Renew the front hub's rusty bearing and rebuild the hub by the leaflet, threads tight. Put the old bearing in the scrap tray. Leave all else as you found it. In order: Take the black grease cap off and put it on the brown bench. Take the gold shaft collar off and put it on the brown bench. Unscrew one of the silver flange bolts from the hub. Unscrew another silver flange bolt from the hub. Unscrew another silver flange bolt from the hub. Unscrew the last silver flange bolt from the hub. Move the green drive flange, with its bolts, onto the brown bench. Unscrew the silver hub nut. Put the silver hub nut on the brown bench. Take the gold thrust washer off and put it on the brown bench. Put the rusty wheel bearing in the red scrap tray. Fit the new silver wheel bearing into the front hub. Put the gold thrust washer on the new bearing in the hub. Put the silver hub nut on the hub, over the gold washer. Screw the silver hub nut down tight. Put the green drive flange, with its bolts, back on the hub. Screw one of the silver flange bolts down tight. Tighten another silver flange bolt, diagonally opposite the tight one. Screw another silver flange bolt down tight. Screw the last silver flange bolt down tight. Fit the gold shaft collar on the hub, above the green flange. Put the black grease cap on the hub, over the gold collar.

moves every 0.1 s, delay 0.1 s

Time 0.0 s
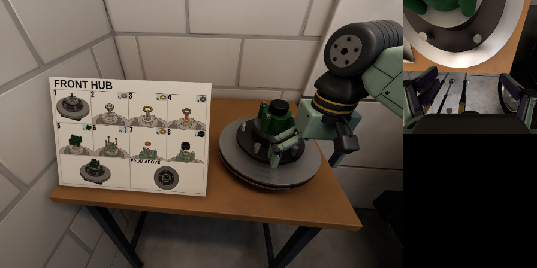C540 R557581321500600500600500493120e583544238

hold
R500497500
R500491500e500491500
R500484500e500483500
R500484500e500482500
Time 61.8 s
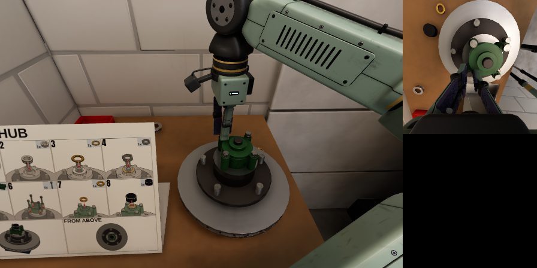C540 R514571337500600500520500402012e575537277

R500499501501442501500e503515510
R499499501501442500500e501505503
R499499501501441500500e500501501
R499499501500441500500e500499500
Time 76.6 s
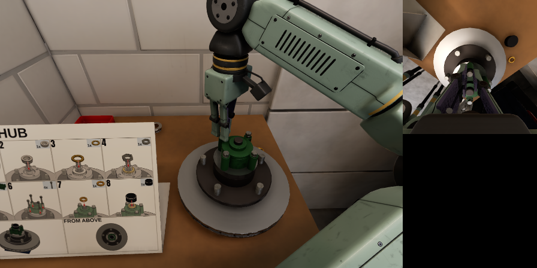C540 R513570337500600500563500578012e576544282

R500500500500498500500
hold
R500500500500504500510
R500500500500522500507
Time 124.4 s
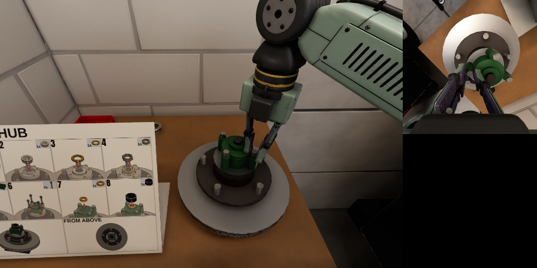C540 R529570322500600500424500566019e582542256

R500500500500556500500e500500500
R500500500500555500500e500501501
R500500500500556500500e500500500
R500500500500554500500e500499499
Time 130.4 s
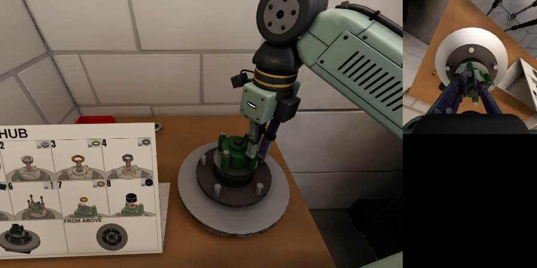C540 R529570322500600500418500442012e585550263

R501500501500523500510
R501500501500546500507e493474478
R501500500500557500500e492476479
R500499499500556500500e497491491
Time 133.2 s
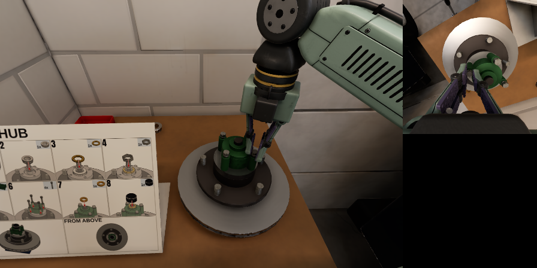C540 R529570322500600500405500532012e583545259

R501500500500443500500e504516514
R501499500500446500500e504514511
R501498501500466500500e501505505
R501497500500487500500
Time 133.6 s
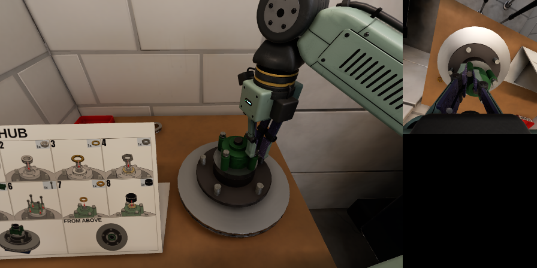C540 R529570322500600500412500453012e584549262

hold
hold
hold
R500502501
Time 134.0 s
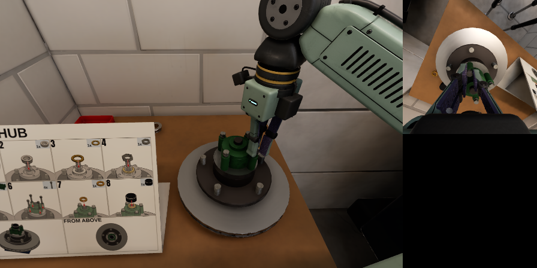C540 R529569322499600500418499443012e584549263

R500503501500500499510
R500502500501500499507
hold
R500500500
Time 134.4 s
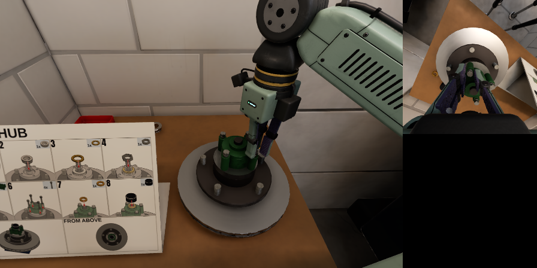C540 R529570322500600500418501443019e584549263

R499498500
R498489502499501500500
R496481504500504500540e493484504
R490485509500510500540e490479505
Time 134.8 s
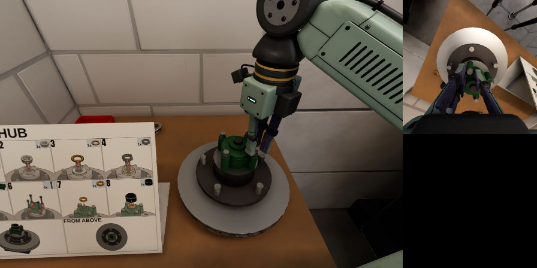C540 R529567322500600500417500444019e584548263

R485494514500515500540e489479507
R483500517500517500540e489482509
R485501515500519500540e491487509
R491501508500530500540e495494506
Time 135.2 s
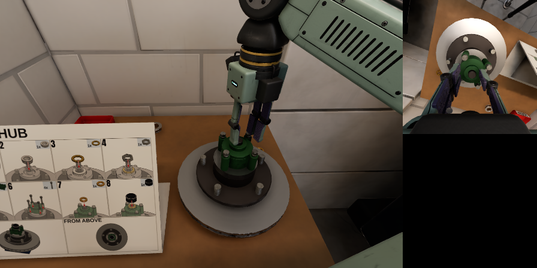C540 R523565328501600500407500463044e579540266

R497500503501543500539e499498501
R500500500501550500500e501502500
R500500500501552500500e501500499
R500501500500552501500e500499498
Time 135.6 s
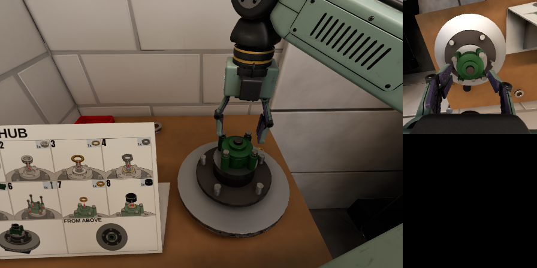C540 R521564330500600500403500524080e578538268

R500500500500552501500e500500499
R500500500500552500500e500501500
R500500500500551500500e500500501
R500500500500552500500e500500501
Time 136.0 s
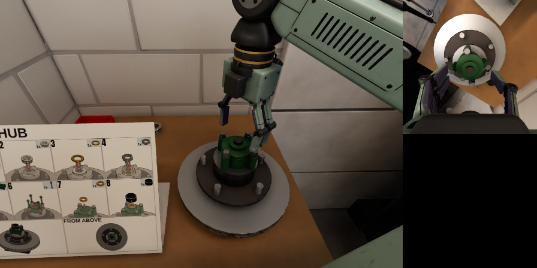C540 R521565330500600500445500584088e578538268

R500500500500548500500e500501501
R500500500500530500500
R500500500500512500500e500501501
hold
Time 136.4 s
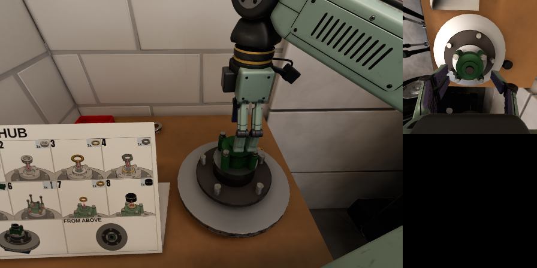C540 R521565330500600500498500600088e578537268

hold
hold
R500513500
R500525500
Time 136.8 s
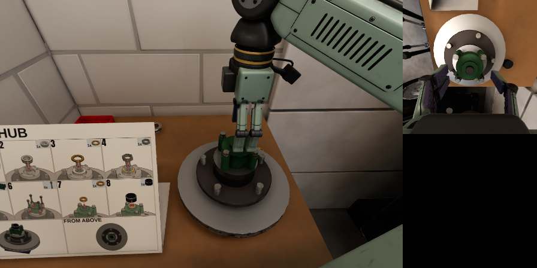C540 R521565330500600500498500600088e578538268

R500531500e508514498
R500528500e506511498
R500517500
hold
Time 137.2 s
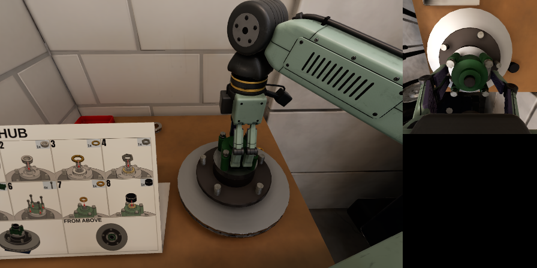C540 R521577330500600500498500600088e581543268

R500500500
R500500499500500500470
R500500500
hold
hold
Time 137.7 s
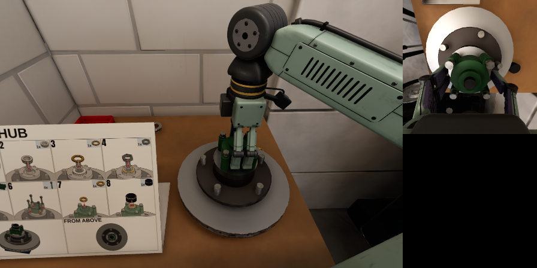C540 R521578330500600500498500600088e581544267

hold
hold
hold
hold
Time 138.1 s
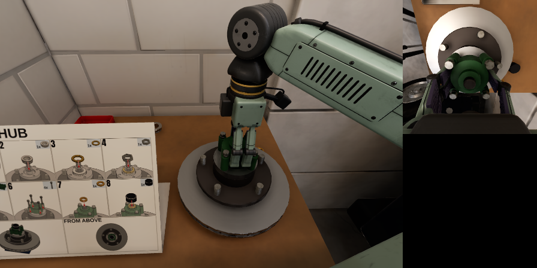C540 R521578330500600500498500600071e581544268

hold
hold
hold
R500498500
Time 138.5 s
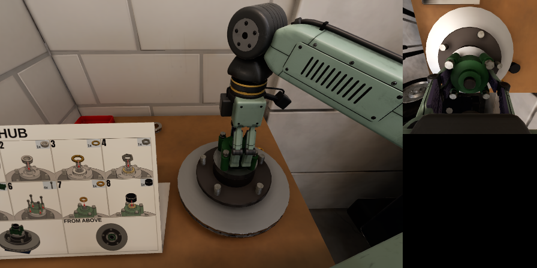C540 R521578330500600500498500600071e581544268

R500497500
R500494500
R500492500
R500491500
R500492499
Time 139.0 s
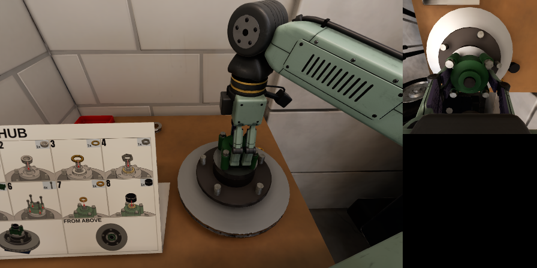C540 R521576330500600500498500600071e581544268

R500491499
hold
hold
hold
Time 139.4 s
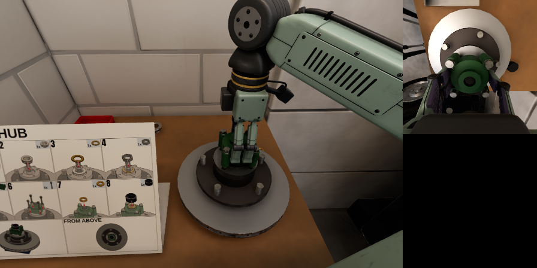C540 R522574329500600500498500600071e581543268

hold
hold
hold
R499497499
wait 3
R500488499
R500478499e495489499
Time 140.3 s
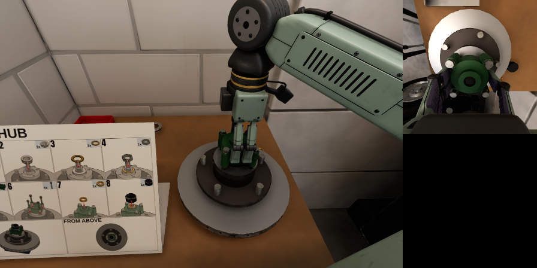C540 R521574329500600500498500600071e581543268

R500470500e493486500
R500468500e492485501
R500467501e491485502
R501467504500501500500e492490508
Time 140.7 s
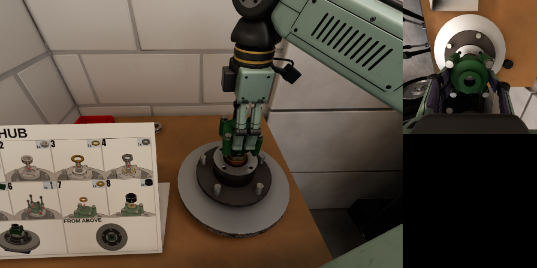C540 R521563329500600500498500600071e578538268

R504474511500504500500e493494512
R507484519500506500500e493495512
R512492531500509500500e491494514
R515495542500512500500
